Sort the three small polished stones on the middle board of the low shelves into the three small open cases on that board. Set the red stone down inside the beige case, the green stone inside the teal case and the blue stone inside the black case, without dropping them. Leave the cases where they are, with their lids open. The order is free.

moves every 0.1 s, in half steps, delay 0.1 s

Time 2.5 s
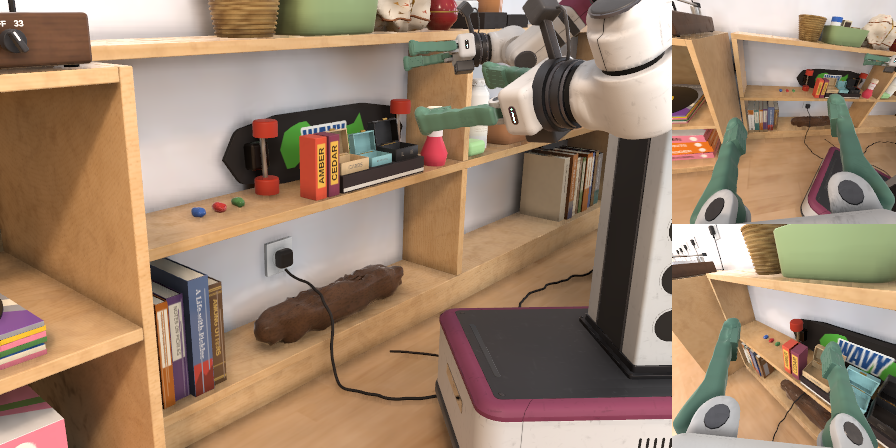C517 R537518608401510497501533594100e630472585 L533518441441512580572464559100e602466419

hold
R500504500 L500504500
R500512500e500512500 L500512500e500512500
R500524500e502526501 L500524500e503526499
R500536500e502538501 L500536500e503536499
R500546500e498542499 L500546500e497544503
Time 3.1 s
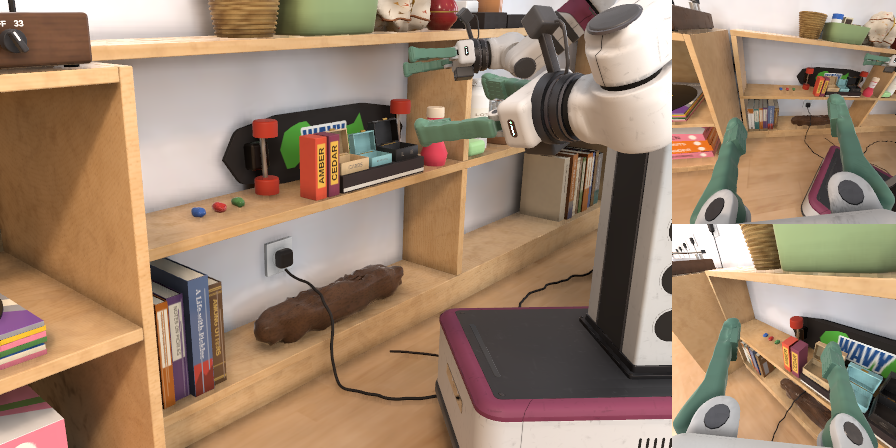C517 R537522608401510497501533594100e630475585 L533522441441512580572464559100e602469419

R500552500e494546500 L500552500e492548505
R500548500e496544501 L500548500e492546504
R500542500e498542499 L500542500e497542501
R500540500e500540500 L500540500e500540500
R500538500e502540501 L500538500e503538499
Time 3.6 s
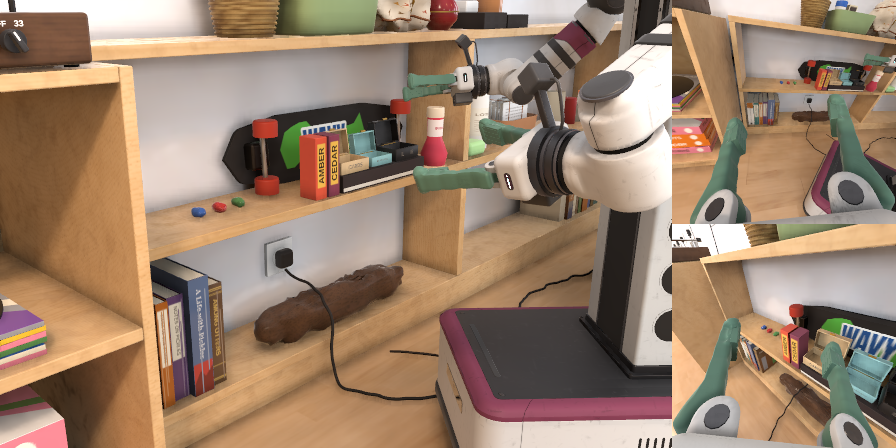C517 R537535608401510497501533594100e629487585 L533535441441511580572464559100e600482420

R500538500e502540501 L498538499e503538499
R500542500e500542500 L500542500e500542500
R500542500e500542500 L500542500e500542500
R500540500e500542500 L500540500e500540500
R500538500e502538501 L500538500e503538499
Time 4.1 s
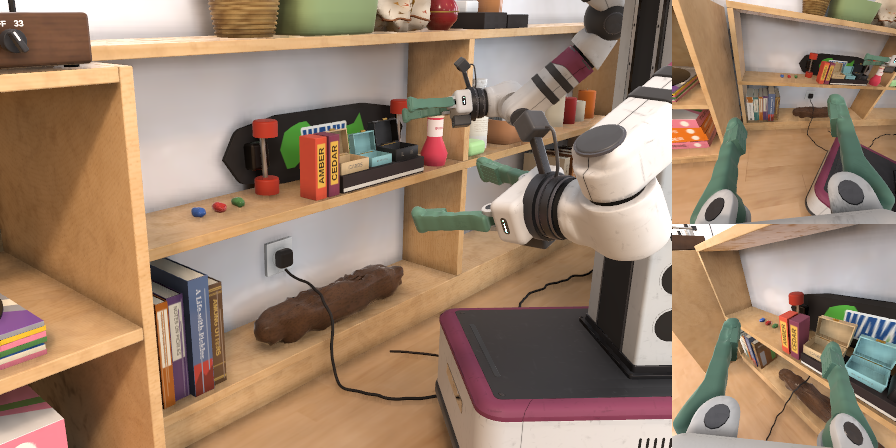C517 R537546608400510497501533594100e629499585 L533547441441512580572464559100e601493420

R500538500e500540500 L500538500e501538498
R500540500e500540500 L500540500e500540500
R500538500e502538501 L500538500e503538499
R500528500e506536500 L500528500e510534495
R500516500e508524501 L500516500e510522495
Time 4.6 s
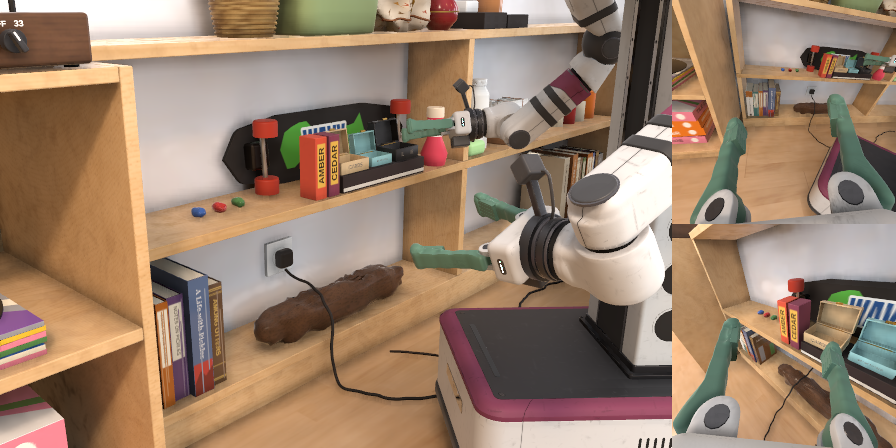C517 R537557608401510497501533594100e629510585 L533557441440512579572464559100e601504419

hold
hold
hold
hold
hold
R486506491501496498500
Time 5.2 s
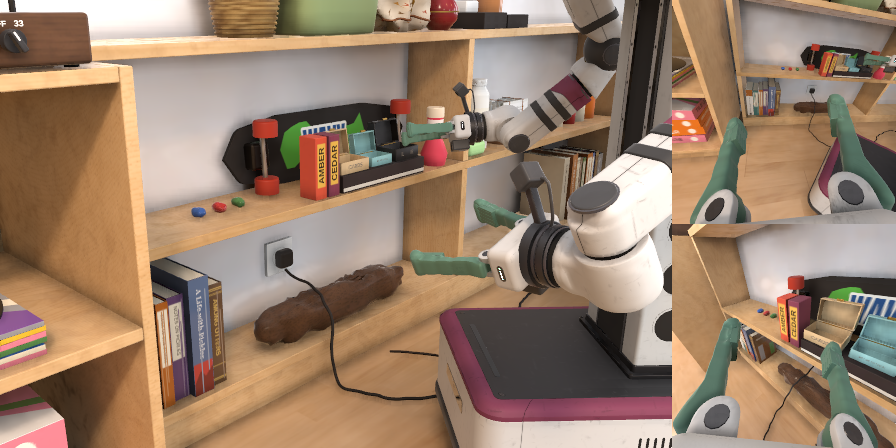C517 R537558608401510497501533594100e630513585 L533558441440512580572464559100e602507419

R470510476501492496500
R452516463504490495500
R437520451505486493500
R427522444505484491500
R420524439506484489500
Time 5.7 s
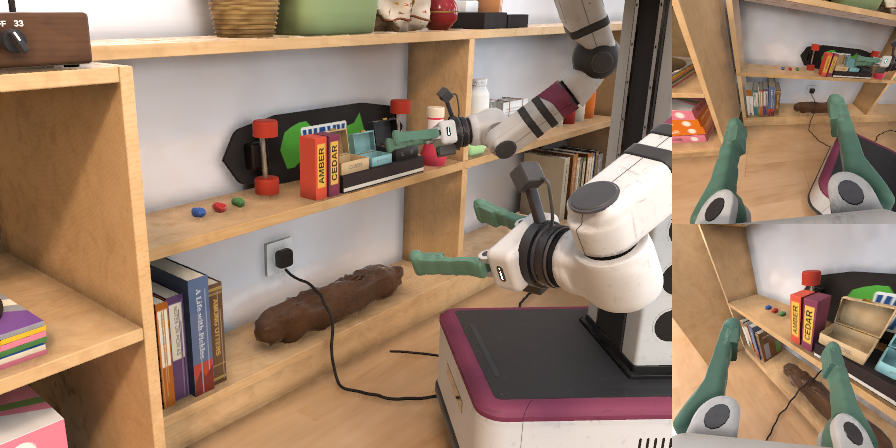C517 R529561602401513491496531595100e623517583 L533558441440512580572464559100e602507419

R418526438508484490500
R417524440508486490500
R417524442509488488500
R414524443509490488500
R414522445510494489500
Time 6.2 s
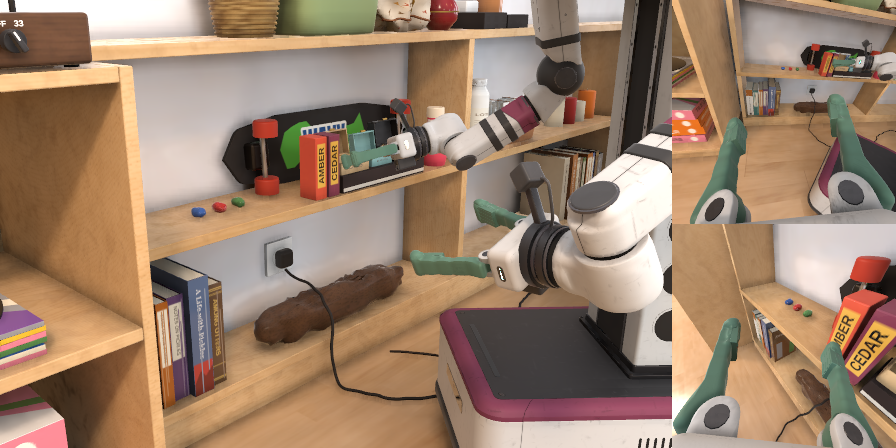C517 R506567585405522480485526596100e605525579 L533558441440512579572464559100e602507419

R412520449511498487500
R408516456512502485500
R405512463512508483460
R407506475511516481460
R413498483509522480460
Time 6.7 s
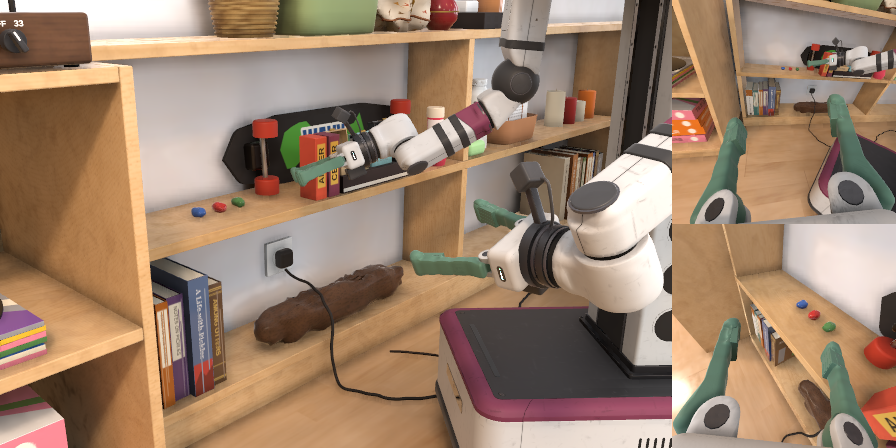C517 R478573571409536482488516598100e582527572 L533558441440512579572464559100e602507419

R429494491509526480500
R446494497508530477500
R459492502504530478460
R466492505502530477460
R475496506500528477460
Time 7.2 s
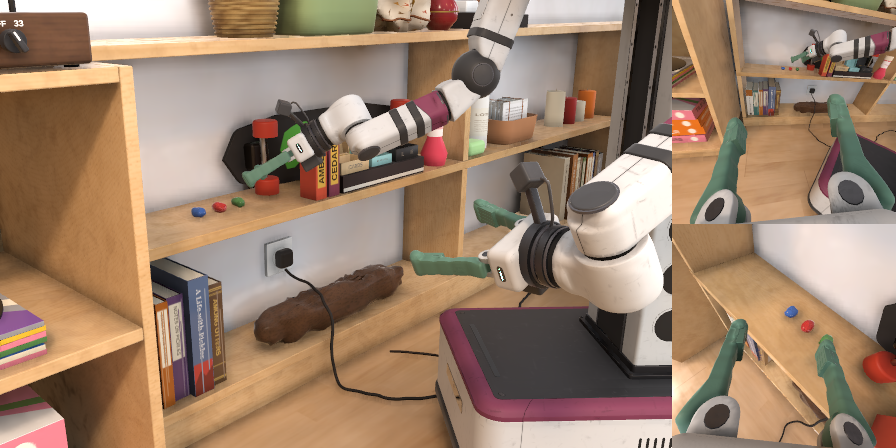C517 R460571569416554507514509598081e563522565 L533558441440512579572464559100e602507419

R481498506500528477467
R487500506498528476500
R494498504494528476500
R501498503494528476500
R506498500494526476500
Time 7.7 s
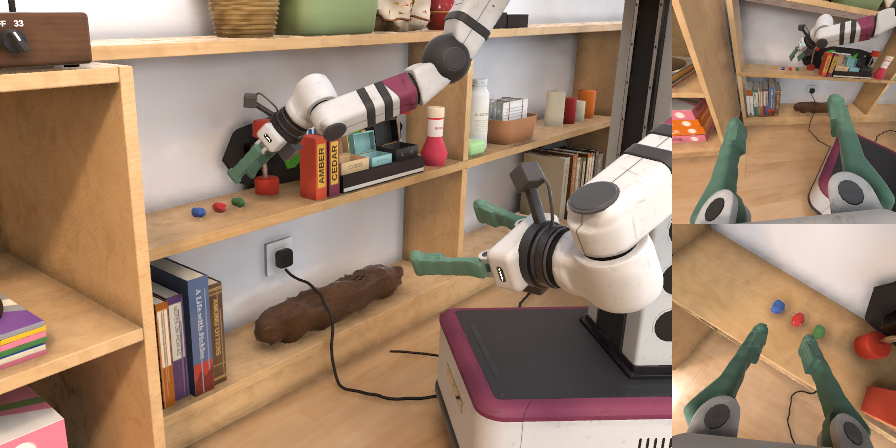C517 R455570570435571526542505591039e549515560 L533558441440512579572464559100e602507419

R508496501493524478500
R508496501492522480500
R508496501495516485500
R506496500497510490500
R503498499498506495500
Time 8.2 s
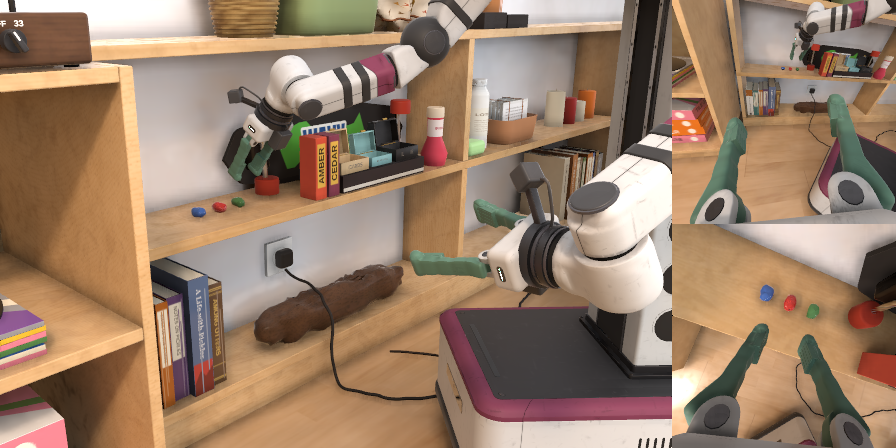C517 R457570570456583533560501580039e539508558 L533558441440512579572464559100e602507419

hold
hold
hold
R500498500 L500502500
L500506500
Re504516499 L500510500e500512500
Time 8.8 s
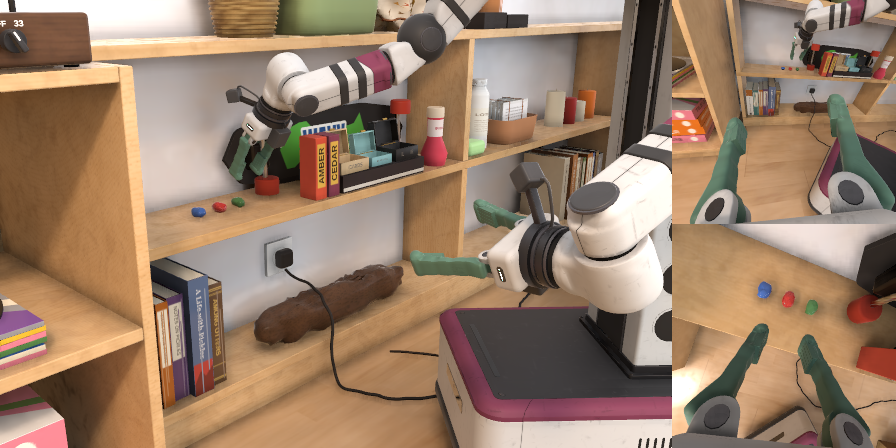C517 R457569570458585533562500578039e538507557 L533559441440512580572464559100e602507419

Re506526500 L500516500e503516497
Re506528500 L501520498e503520499
R500498500e504526499 L501522498e500522500
Re504530499 L500526500e500526500
Re504534499 L499530502e502530501
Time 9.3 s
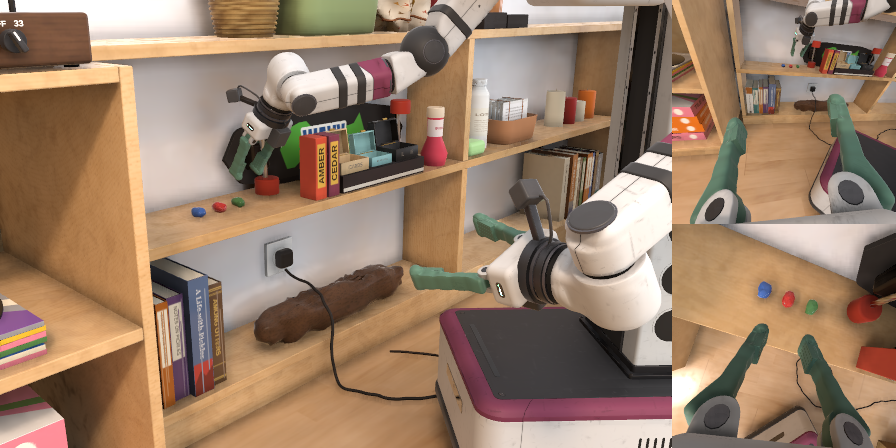C517 R457569570458585533562500578039e540513557 L533563441440512580572464559100e602512419

Re503536499 L500532500e503534499
Re501538498 L500534500e503536499
Re501538498 L500538500e500538500
Re499538497 L500540500e500540500
Re496538499 L500542500e500540500
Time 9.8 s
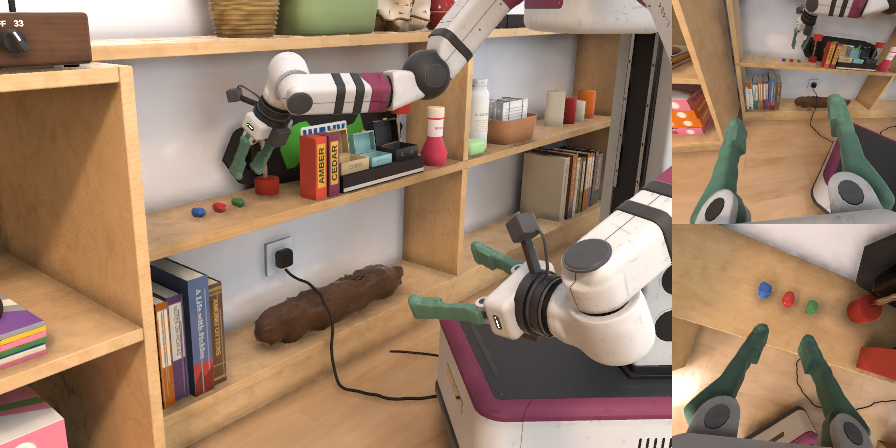C517 R457569570458585533562501578039e540523557 L533573441440512580572464559100e602521419

Re496538499 L500542500e500542500
Re494536498 L500542500e499542502
Re492534497 L500544500e497542501
Re492534499 L500544500e497542501
Re492534499 L500542500e500542500
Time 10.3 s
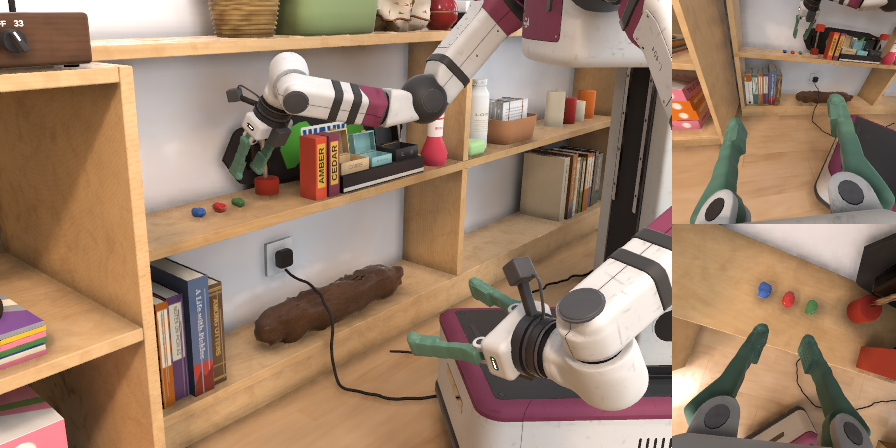C517 R457569570458585533562501578039e539534556 L533584441440512580572464559100e601533419

Re490534498 L500542500e502542501
Re489532500 L500540500e503540499
Re489530500 L502536501e505538498
Re489530500 L502534501e505536498
Re489526500 L500532500e503534499
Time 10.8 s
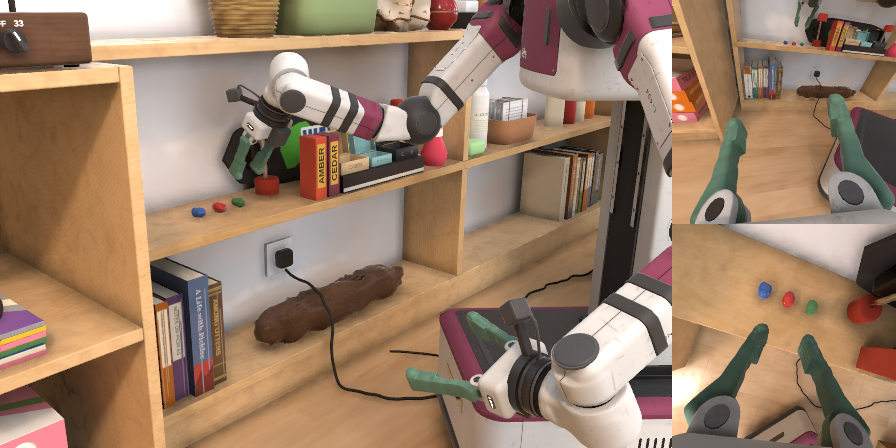C517 R457569570458585533562501578039e537543556 L533596441441512580572464559100e602545419

Re489522500 L498530499e500530500
R500502500e491518501 L500526500e500526500
Re494516500 L500522500e500522500
Re494512500 L500518500e500518500
L500514500e500514500
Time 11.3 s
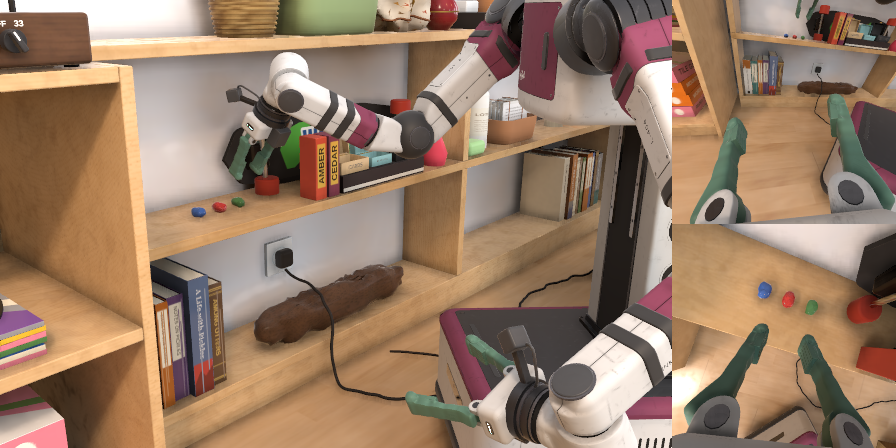C517 R457569570458585533562500578039e534549556 L533604441440512580572464559100e602553419

L500510500e499510502
L500506500
hold
hold
R490508509502500501500
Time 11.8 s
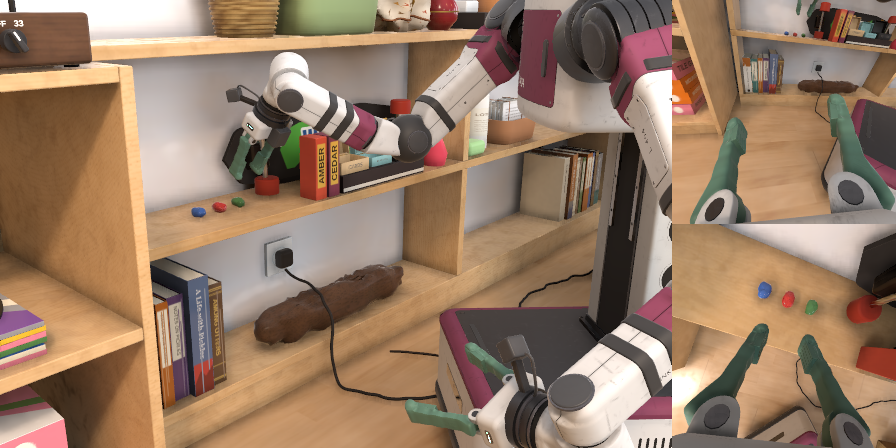C517 R457569570458585533562500578039e533550556 L533607441440512580572464559100e602555419

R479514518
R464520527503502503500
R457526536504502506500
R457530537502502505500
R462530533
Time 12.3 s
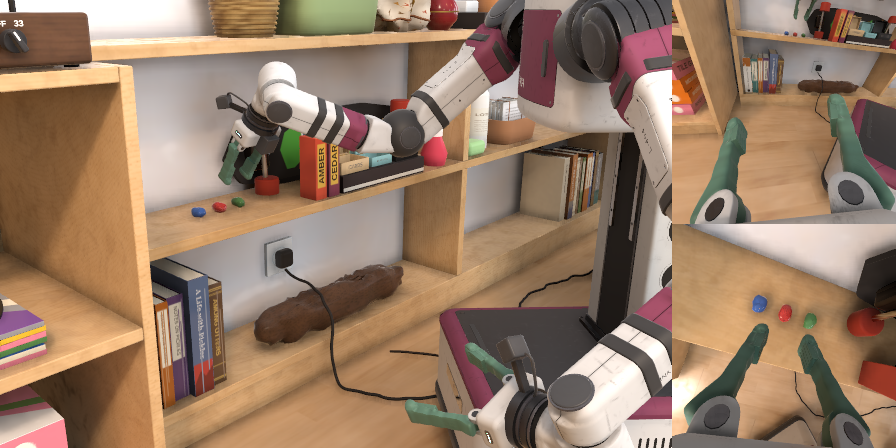C517 R451573575457583535563499577039e530548560 L533607441440512580572464559100e602555419

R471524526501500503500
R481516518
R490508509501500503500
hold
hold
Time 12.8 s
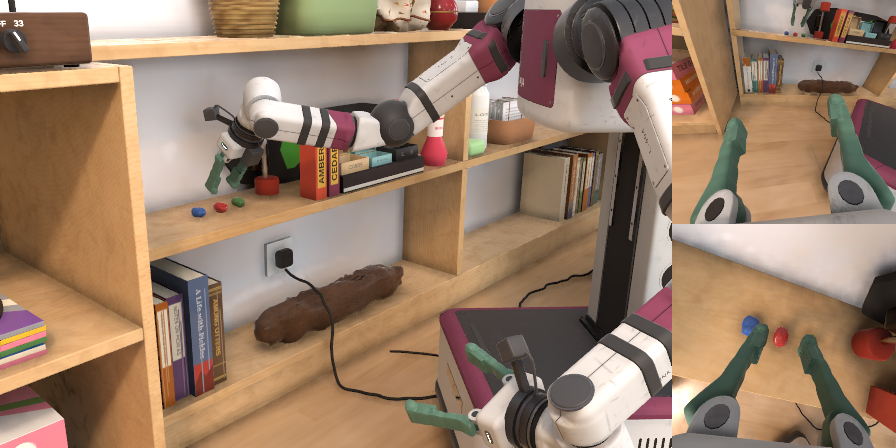C517 R443579582456582537564499577039e527545564 L533607441440512580572464559100e602555419

hold
R508500496500506500500
R515500495500512500500
R522500491498520499500
R530502488498524499500
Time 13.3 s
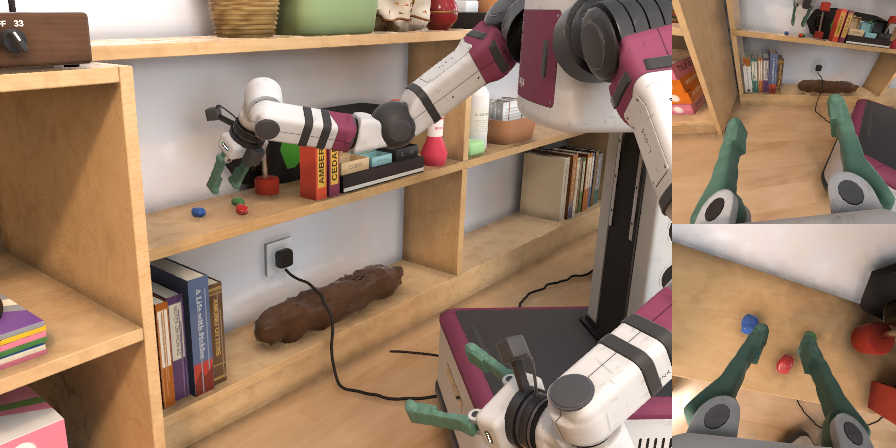C517 R444579582457582538566500575039e527546563 L533607441440512580572464559100e602555419

R533500486500526500500
R530500488500526500500
R522500491500520500500
R515500495500512500500
R508500496501506498500
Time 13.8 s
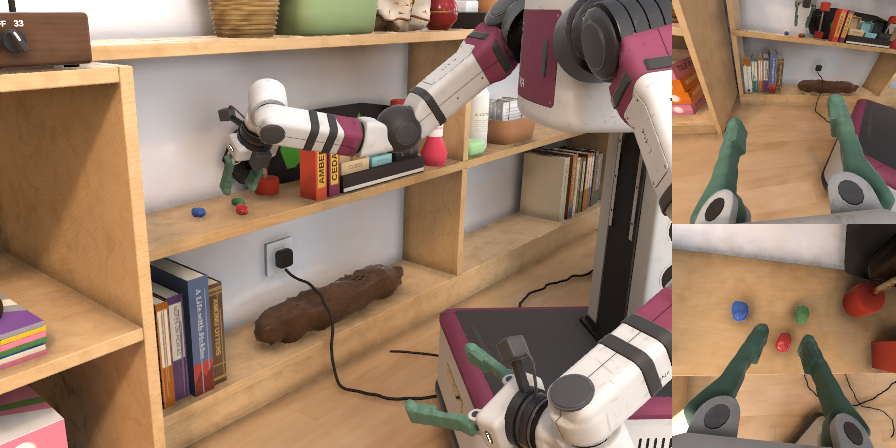C517 R453579578467582547582501557039e529547558 L533607441440512580572464559100e602555419

hold
hold
hold
R497516509498496499500
R492532516498494499500
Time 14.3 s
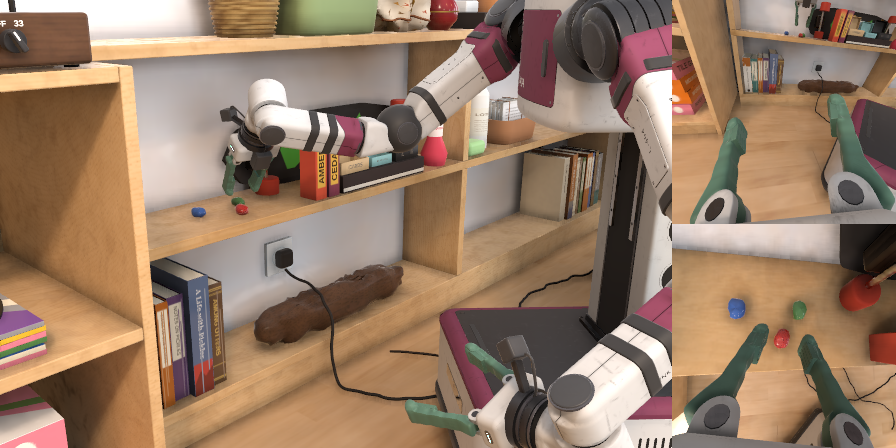C517 R454579578469582548584500555039e529546558 L533607441440512580572464559100e602555419

R493540514500494500500
R494536511499496502500
R495532507
R499528504
R499516502
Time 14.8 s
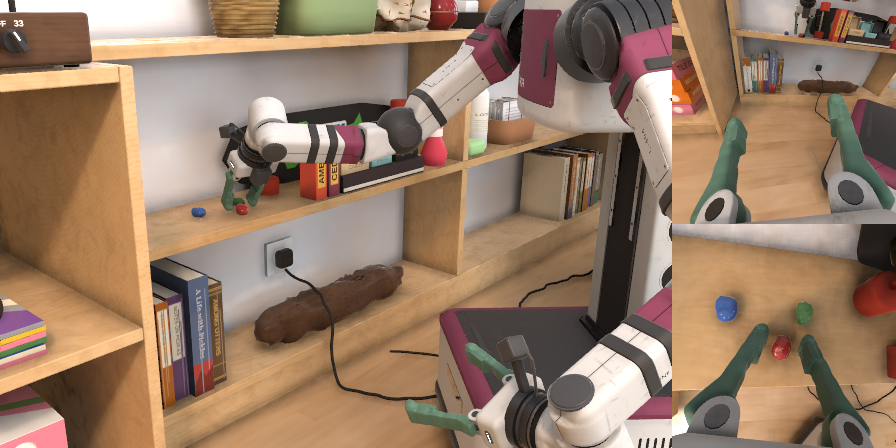C517 R452589581467583546581500558039e530548560 L533607441440512580572464559100e602555419

hold
R500502500
R500502500500498500461
hold
hold
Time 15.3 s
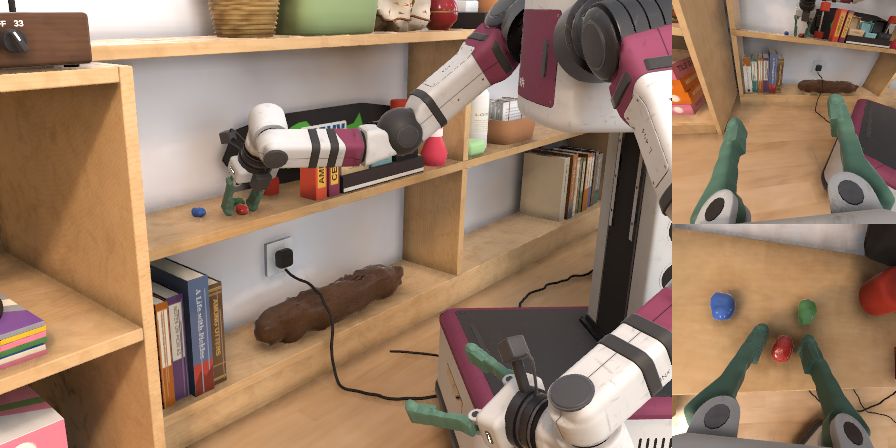C517 R452590581467582546581501558039e530548560 L533607441440512580572464559100e602555419

hold
R498502499
hold
hold
hold
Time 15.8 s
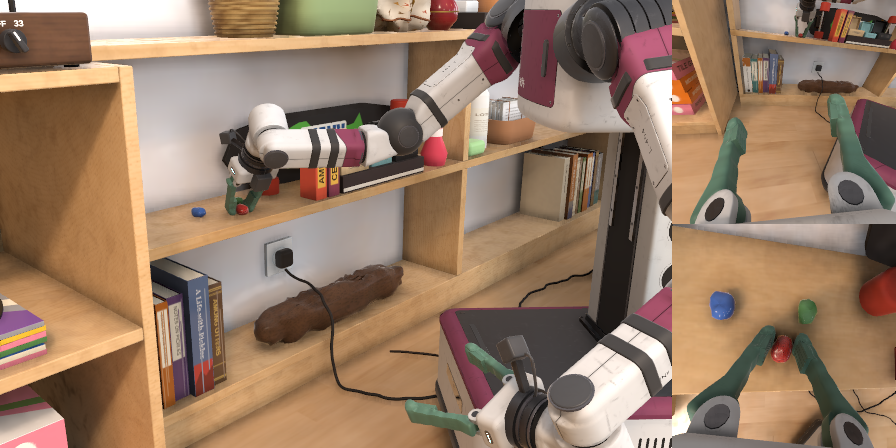C517 R452591581466582546581500559024e530548560 L533607441440512580572464559100e602555419

hold
hold
R500484500
R503466499
R518456498498500499500
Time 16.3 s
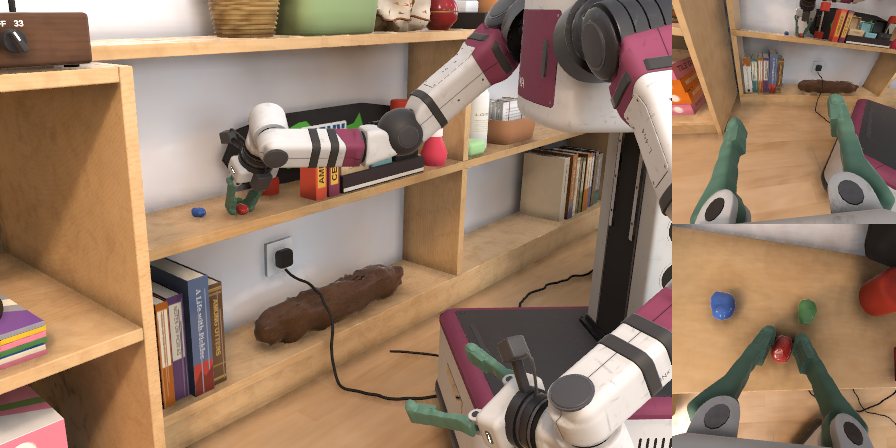C517 R452589581466583545581501559023e530548560 L533607441440512579572464559100e602555419

R536456494495498496500
R554464492493496495500
R567474492491496495500
R575482498491496495500
R583488505491494495500
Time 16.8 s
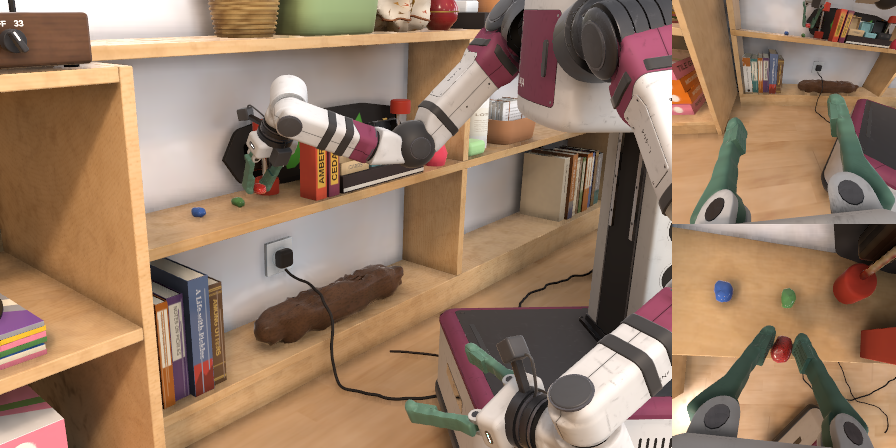C517 R463579580466585540579503561023e537555560 L533607441440512580572464559100e602555419

R590496516491494495500
R594502528493494495500
R593508538496496499500
R588510549499496502500
R585510559501496503500
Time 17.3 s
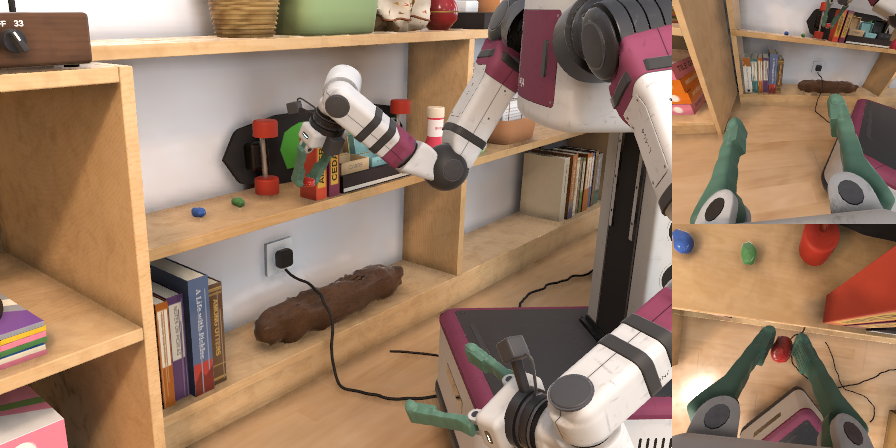C517 R487578585466588531575506566023e553566561 L533607441441512580572464559100e602555419

R583510564503496503500
R578504571508498503500
R573498575509498503500
R560490579509496503500
R545482580509494503500
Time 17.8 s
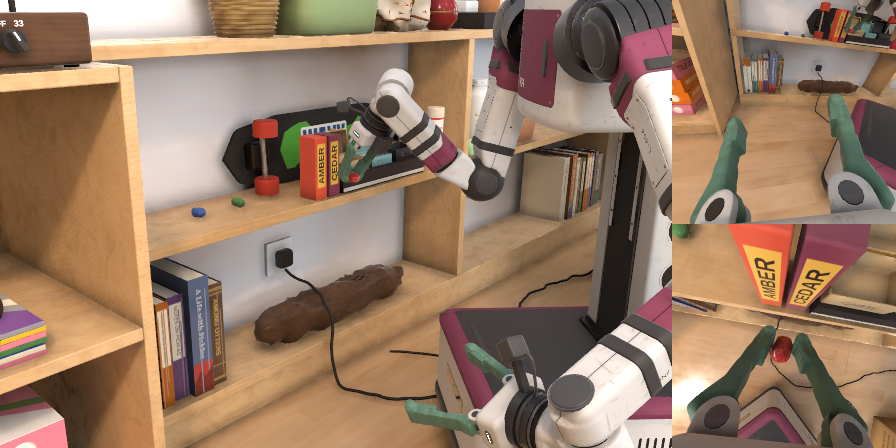C517 R509579603461586534572506569023e573574574 L533607441441512580572464559100e602555419

R524472575508496503500
R504462570508496501500
R486458561507496498500
R477458551505498498500
R478464537503498499500
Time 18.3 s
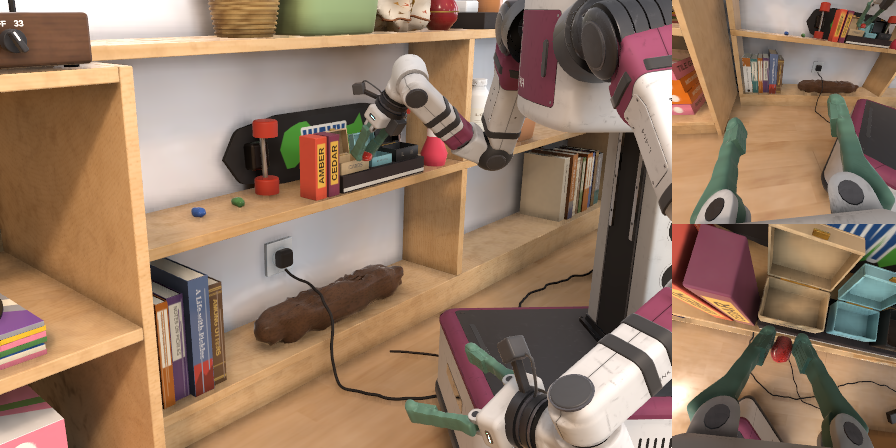C517 R514571623458582538569502572023e583564611 L533607441441512580572464559100e602555419

R483474524
R490488511
R497496503500500500500
hold
hold
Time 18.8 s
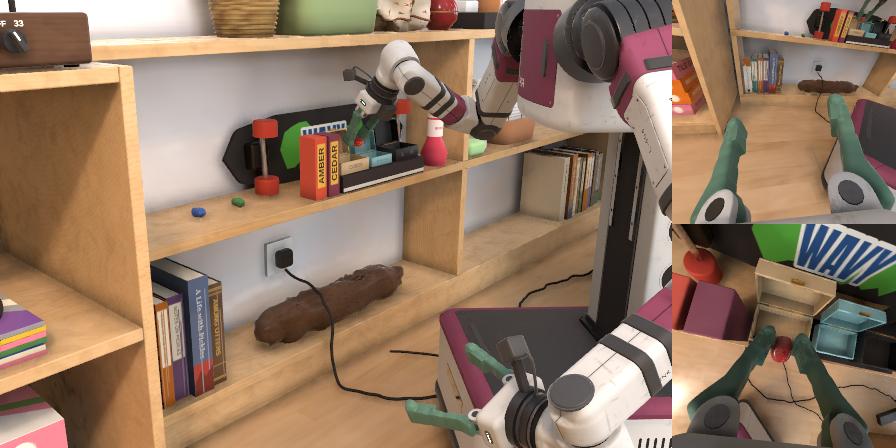C517 R511565629459582539569500573023e582553625 L533607441440512580572464559100e602555419

R490508509
R481516517502498501500
R477524522
R477530522
R484534513
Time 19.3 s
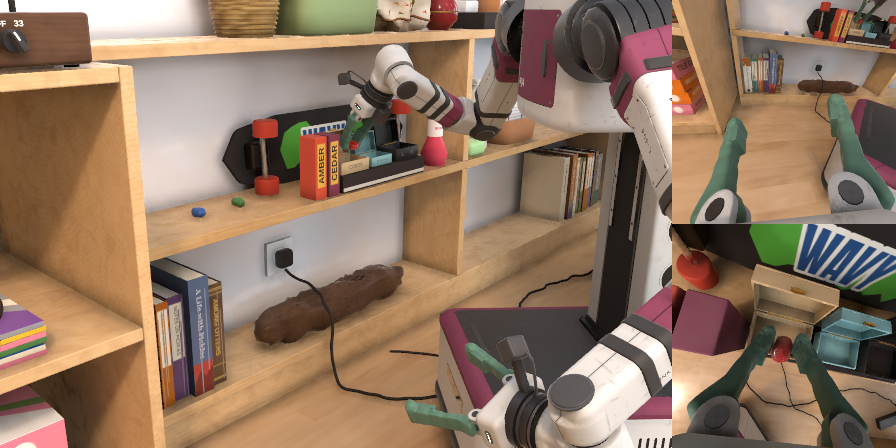C517 R507568632458582539568499573023e582553625 L533607441440512580572464559100e602555419

R494534506
R499530502
R500526500
R500522500
R502516501500500500510
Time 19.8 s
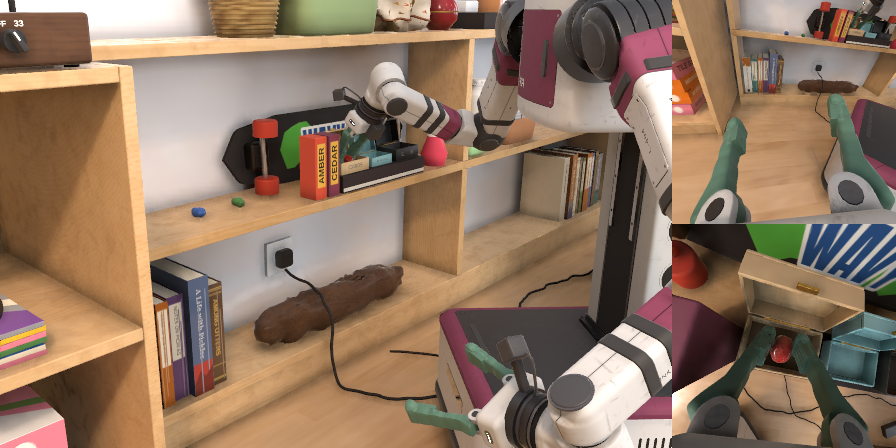C517 R505576634458582539568500573023e583558619 L533607441440512580572464559100e602555419

R502510501
hold
hold
hold
hold
